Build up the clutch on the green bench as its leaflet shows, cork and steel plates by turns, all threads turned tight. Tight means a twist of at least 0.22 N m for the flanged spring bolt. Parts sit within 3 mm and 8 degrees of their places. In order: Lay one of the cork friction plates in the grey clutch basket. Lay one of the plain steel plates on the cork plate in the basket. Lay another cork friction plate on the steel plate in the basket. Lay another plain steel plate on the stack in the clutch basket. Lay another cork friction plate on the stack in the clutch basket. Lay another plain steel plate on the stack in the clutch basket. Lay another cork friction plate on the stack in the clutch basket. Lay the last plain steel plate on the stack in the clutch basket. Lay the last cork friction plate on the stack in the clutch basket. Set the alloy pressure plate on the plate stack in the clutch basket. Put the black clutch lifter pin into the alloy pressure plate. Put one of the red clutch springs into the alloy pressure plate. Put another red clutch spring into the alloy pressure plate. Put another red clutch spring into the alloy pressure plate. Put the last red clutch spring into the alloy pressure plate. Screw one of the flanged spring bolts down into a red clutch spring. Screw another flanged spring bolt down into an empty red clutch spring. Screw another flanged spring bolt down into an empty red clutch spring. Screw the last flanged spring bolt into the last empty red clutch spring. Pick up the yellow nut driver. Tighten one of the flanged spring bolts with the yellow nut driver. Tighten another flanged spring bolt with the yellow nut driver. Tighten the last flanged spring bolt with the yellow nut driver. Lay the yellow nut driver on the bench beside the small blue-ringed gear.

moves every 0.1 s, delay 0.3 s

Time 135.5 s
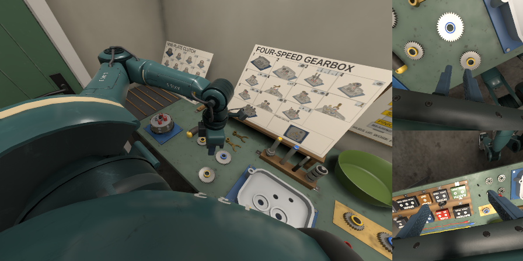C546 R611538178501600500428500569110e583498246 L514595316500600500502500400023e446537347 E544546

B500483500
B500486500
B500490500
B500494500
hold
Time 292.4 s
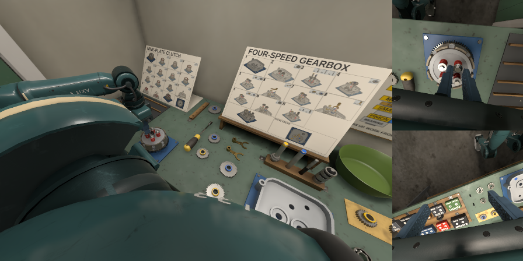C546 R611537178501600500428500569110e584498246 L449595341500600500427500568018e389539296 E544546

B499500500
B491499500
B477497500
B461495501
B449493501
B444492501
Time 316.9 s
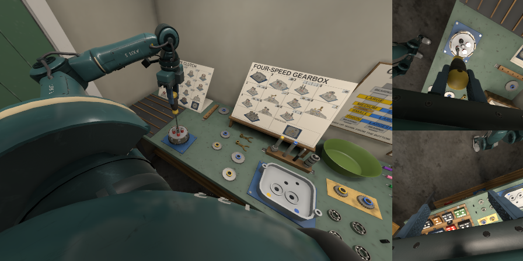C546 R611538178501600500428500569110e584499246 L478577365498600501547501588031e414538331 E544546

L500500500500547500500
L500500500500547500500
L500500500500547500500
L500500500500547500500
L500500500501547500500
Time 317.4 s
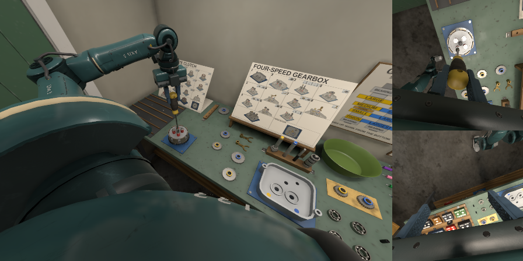C546 R611538178501600500428500569110e584499246 L477577365499600502597500525031e413537330 E544546

L500500500501547500500
L499500500500547499500
L499500501500547499500
L500500501500547499500
L501500501501547500500
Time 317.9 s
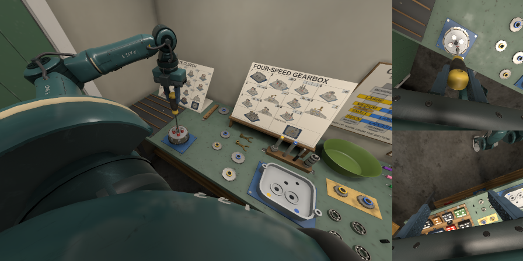C546 R611538178501600500428500569110e584499246 L477577365500600502587501450031e412537330 E544546

L501500500501547500500
L500500500500547499500
L500500501500547499500
L501500501500548499500
L501500500500548499500
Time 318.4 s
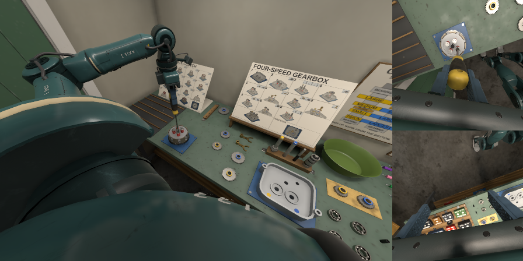C546 R611538178501600500428500569110e584499246 L477577365502600501520501402031e412537329 E544546

L501500500500545499500
L501500500500529499500
L500500500500513499500
hold
hold
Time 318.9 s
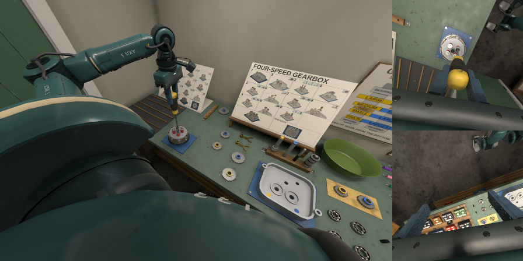C546 R611538178501600500428500569110e584499246 L477577365502600499443501418031e412537330 E544546

L501500500500499499500
L501499500500496499500
L501496500500496499500
L500493500
L500490500
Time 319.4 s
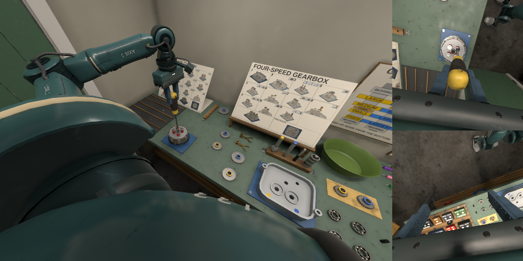C546 R611538178501600500428500569110e584499246 L477577365502600499444501417031e412537330 E544546

L501490500500497499500
L501493501500481500500
L502497502500464501500
L502500503500456500500
L502500503500455500500
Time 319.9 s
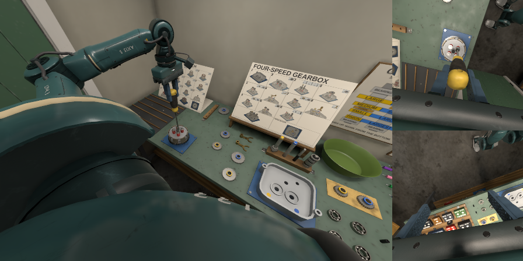C546 R611538178501600500428500569110e584499246 L477573365503600500453501412031e412537330 E544546

L502499503500454500500
L503499503500454500500
L503500503500454500500
L502500503500454500500
L502500503500454500500
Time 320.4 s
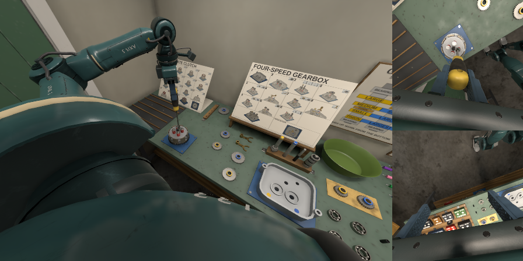C546 R611538178501600500428500569110e584499246 L479573367503600502533501405031e414538331 E544546

L503499503500455500500
L503499503500455500500
L503500503500454500500
L503500503500454500500
L503500503500454500500
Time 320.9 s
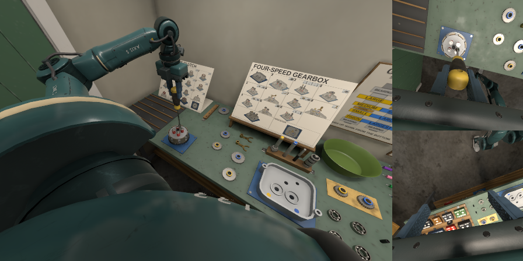C546 R611538178501600500428500569110e584499246 L480573369501600503592500460031e416539333 E544546

L502499504500454500500
L502499504500454500500e505500505
L503499503500455500500e505499504
L503499503500455500500
L502500503500454500500
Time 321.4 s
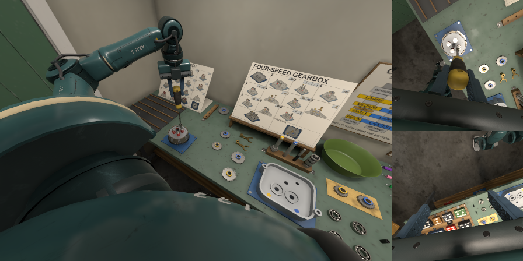C546 R611538178501600500428500569110e584499246 L481573370499600502591500541031e419540335 E544546

L502501502500457500500
L501502501500473500500
L500503500500490500500
L499502500500498500500
hold
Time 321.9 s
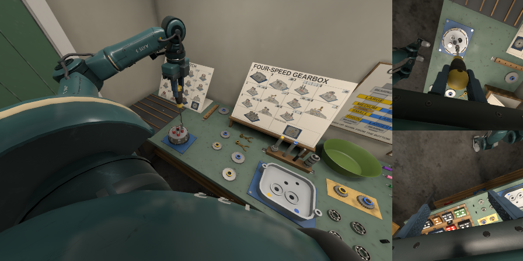C546 R611538178501600500428500569110e584499246 L482573372498600501540500592031e421540336 E544546

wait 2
L500501500
L499502500
L499503499
L500502499
L501503500
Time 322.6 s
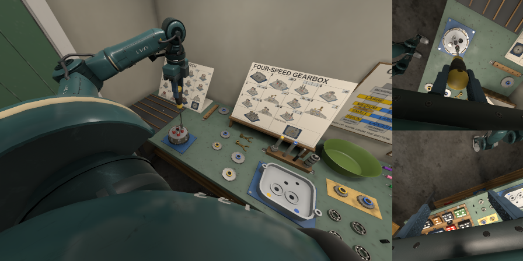C546 R611538178501600500428500569110e584499246 L482574372498600501540500592031e421540336 E544546

L500503500
L500503500
L500502500
hold
hold
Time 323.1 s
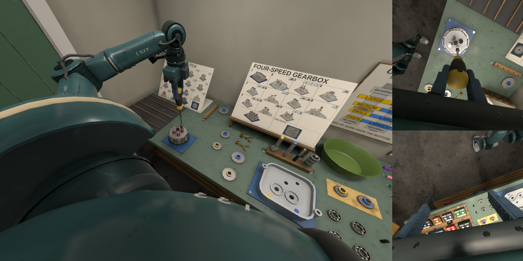C546 R611538178501600500428500569110e584499246 L482576372498600501540500592031e420540336 E544546

hold
L500501500
L500502500500503500500
L500502500500519500500
L500500500500536500500
L500500499500545500500
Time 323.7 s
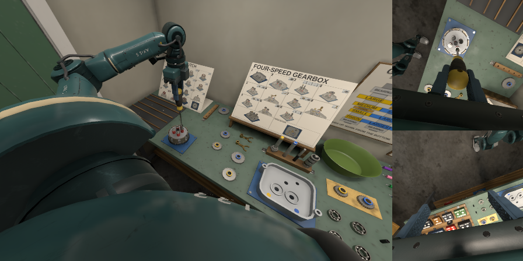C546 R611538178501600500428500569110e584499246 L482577372498600501541500591031e420541336 E544546

L500500499500547500500
L500500500500547500500
L499500500500547500500
L499500500500547500500
L499500500500547500500
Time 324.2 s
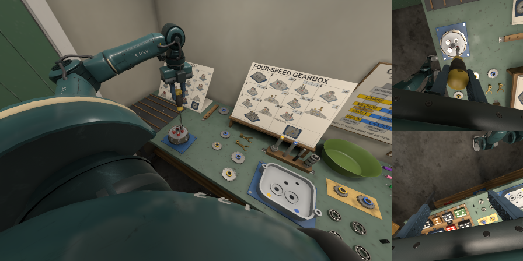C546 R611538178501600500428500569110e584499246 L482577371498600502592501538031e419541335 E544546

L500500500500547500500
L500500500500547500500
L500500500500547500500
L500500500500547499500
L500500501500547499500
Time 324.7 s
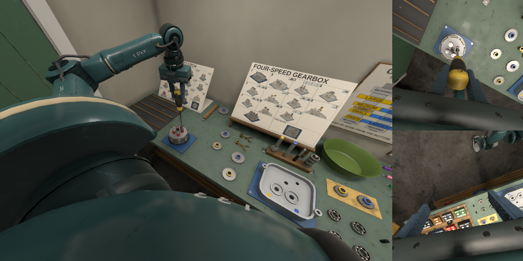C546 R611538178501600500428500569110e584499246 L482577371501600503590501456031e418540334 E544546

L500500501500547499500
L500500500500547499500
L500500500501547499500e498497500
L501500500500547499500
L501500501500548499500
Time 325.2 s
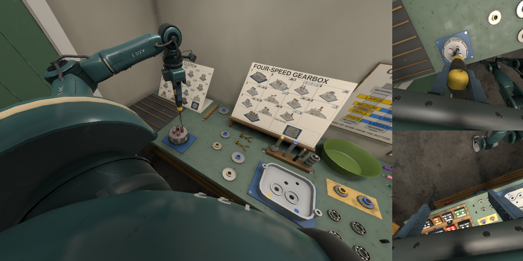C546 R611538178501600500428500569110e584499246 L481577372503600501526500403031e418540334 E544546

L501500500500548499500
L501500500500545499500
L501500500500529499500
L500500500500513499500
hold
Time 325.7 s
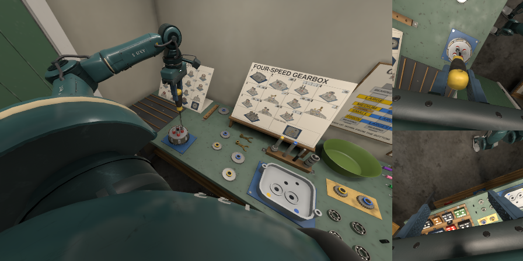C546 R611538178501600500428500569110e584499246 L482577372502600499446501416031e418540334 E544546

hold
L501500500500498499500
L501499500500495499500
L500496500
L500493500500498499500
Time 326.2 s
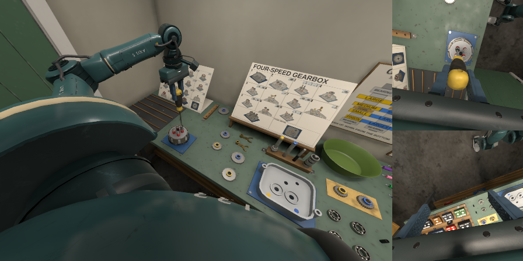C546 R611538178501600500428500569110e584499246 L482577372503600499440501420031e418540334 E544546

L500490500
L501490500500496499500
L498493500500481500500
L495497499500463501500
L494499499500454501500
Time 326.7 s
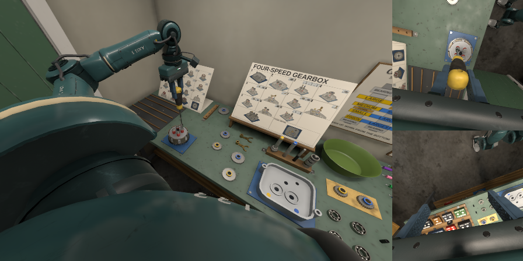C546 R611538178501600500428500569110e584499246 L482573372504600499446501416031e418540335 E544546

L495500498500452500500
L495500498500452500500
L494500498500452500500
L495499499500452500500
L495499499500452500500
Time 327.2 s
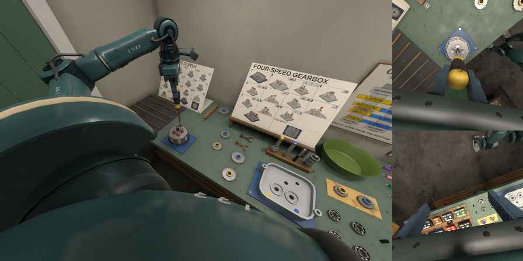C546 R611538178501600500428500569110e584499246 L479573371503600501518501402031e416539333 E544546

L495499499500452500500
L494500499500452500500
L495500499500452500500
L495500499500452500500
L495499499500451500500
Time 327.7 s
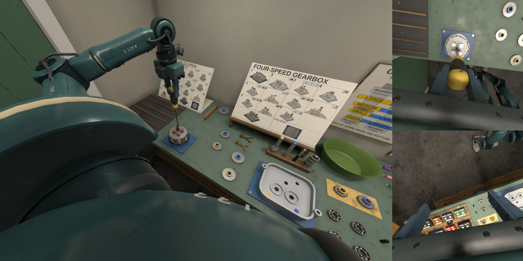C546 R611538178501600500428500569110e584499246 L476573371501600503587501450031e414538331 E544546

L495499499499451500500
L495499499499452500500
L495500499500452500500
L495500499500452501500
L495499499500452500500
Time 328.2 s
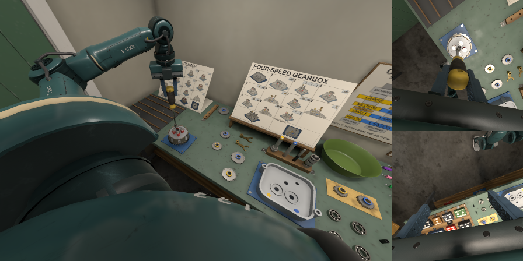C546 R611538178501600500428500569110e584499246 L473573370499600502590500543031e413538331 E544546

L496499499500452500500
L497500500500455500500
L499502500500471501500
L500503500
hold
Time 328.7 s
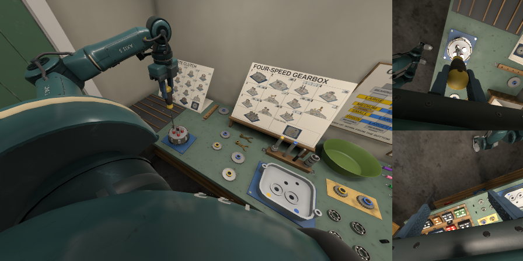C546 R611538178501600500428500569110e584499246 L471573370497600500530501596031e412538330 E544546

L500501500500500500500
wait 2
L500501499
L500502499
L500503500
L500503500
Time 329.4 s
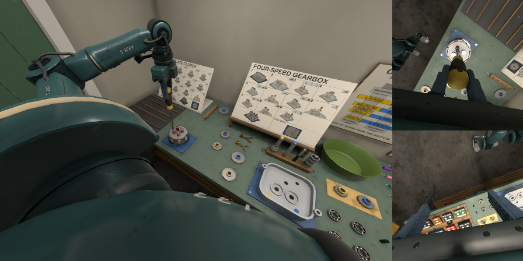C546 R611538178501600500428500569110e584499246 L471574370497600500526501597031e412538330 E544546

L500503500
L500503500
L499502500
L499502500
L500501500
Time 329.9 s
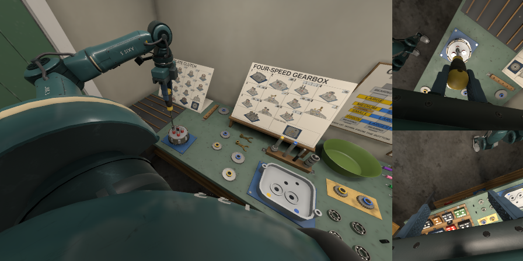C546 R611538178501600500428500569110e584499246 L471576370497600500526501597031e412538330 E544546

hold
hold
L500501500
L500502500500503500500
L500502500500519500500
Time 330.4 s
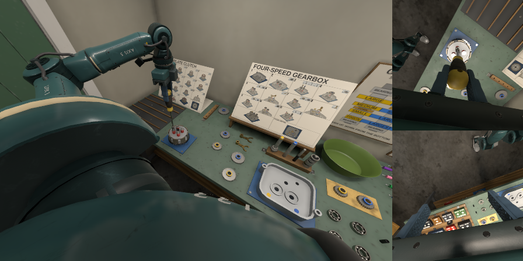C546 R611538178501600500428500569110e584499246 L471576370497600500526501597031e412538329 E544546

L500500499500536500500
L500500499500545500500
L499500500500546500500
L499500500500547500500
L500500500500547500500
